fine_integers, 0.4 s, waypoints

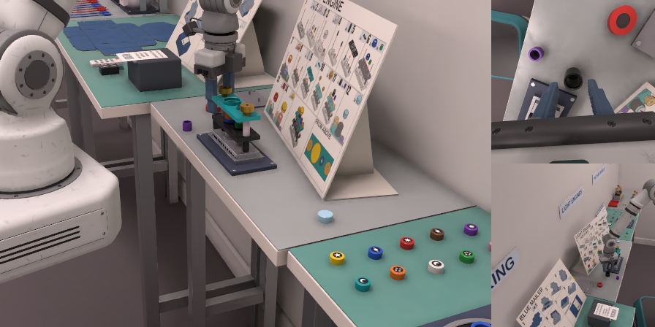R 521 141 54, 0 0 -100, 97 26 0, 41. Base. Camera -191 -827 481, 57 70 -42, 78 -62 2
52103,14067,5382,19077,24942,34,4141,0,0,0

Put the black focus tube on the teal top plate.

52144,14071,3284,19121,24912,43,4141,-3,0,-4
